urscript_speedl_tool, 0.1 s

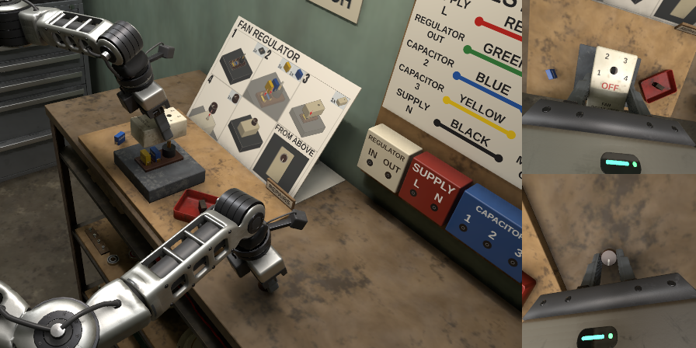R 96 679 569, 32 93 21, 55 0 -84, 27. L -144 563 852, 28 93 22, 63 0 -77, 58. Camera 707, 8 61 79, 99 -13 0

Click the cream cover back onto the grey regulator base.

speedl(in_tool([0.000, 0.000, 0.000, 0.00, 0.00, 0.00]), a=5) # right
rq_move(215) # right
speedl(in_tool([-0.013, 0.000, 0.034, 0.00, 0.00, 0.00]), a=5) # left
rq_move(145) # left
